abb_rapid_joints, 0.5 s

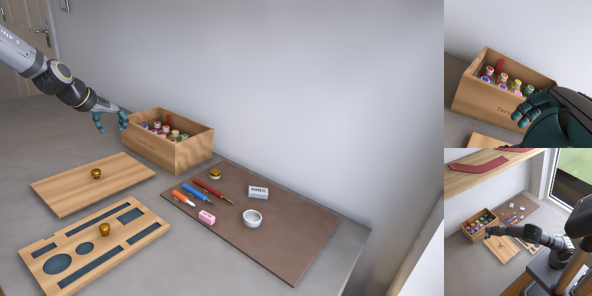R joints -61 43 -40 104 -10 3 72, 554 213 126, 17 23 -96, 94 -32 9, 36, tips 12 15 105, 18 63 105, 3 64 105. Torso joints 574. Base. Camera 184 -491 472, 70 55 -46, 65 -76 9
MoveAbsJ [-60.6,43.3,-39.6,103.9,-10.2,2.7,71.7], vmax, fine, tool0;
g_MoveTo 35.9;
Set_thumb [12.4,15.1,104.7];
Set_index [18.1,63.4,105.0];
Set_middle [3.1,63.6,105.4];
Set_torso [573.9];
Set_base [0.0,0.0,0.0];

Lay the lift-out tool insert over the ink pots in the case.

MoveAbsJ [-34.6,30.5,-24.6,121.3,-40.2,-17.7,58.1], vmax, fine, tool0;
g_MoveTo 36.1;
Set_thumb [12.5,15.3,104.7];
Set_index [18.1,63.5,105.0];
Set_middle [3.2,63.7,105.4];
Set_base [-0.2,0.1,0.0];
